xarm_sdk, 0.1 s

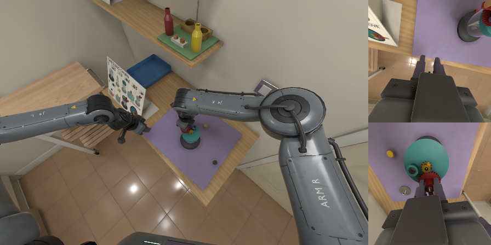R 499 37 1038, 0 0 -100, -89 46 0, 23. L 455 247 1065, 26 -17 -95, -55 -83 0, 24. Base. Camera 221 8 1682, 43 6 -90, 13 -99 0
right.set_servo_cartesian([499.0, 36.8, 1038.1, -179.9, 0.1, -117.1])
right.set_gripper_position(204)
left.set_servo_cartesian([454.9, 247.4, 1065.5, 179.8, -18.0, -33.6])
left.set_gripper_position(221)
base.move(0.0, 0.0, 0.0)

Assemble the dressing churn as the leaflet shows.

right.set_servo_cartesian([499.1, 35.9, 1034.1, -179.9, 0.0, -117.1])
right.set_gripper_position(0)
left.set_servo_cartesian([454.9, 247.1, 1065.4, 179.8, -18.1, -33.6])
base.move(0.0, 0.2, 0.0)
